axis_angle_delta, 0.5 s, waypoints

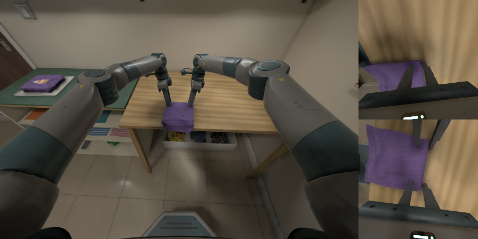R 771 -69 20, -8 16 -98, 100 -3 -9, 32. L 776 67 20, -9 -16 -98, 100 -3 -9, 32. Base. Head 0 48. Camera 136 0 576, 67 0 -75, 0 -100 0

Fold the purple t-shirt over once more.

right position: -0.7 0.0 -0.1; rotation: -0.10 -0.98 -0.17 0.3; gripper: 1.4
left position: -0.7 0.0 -0.1; rotation: -0.09 -0.99 0.13 0.2; gripper: 1.4
base: 0.0 0.0 0.0
head: 0.1 0.0
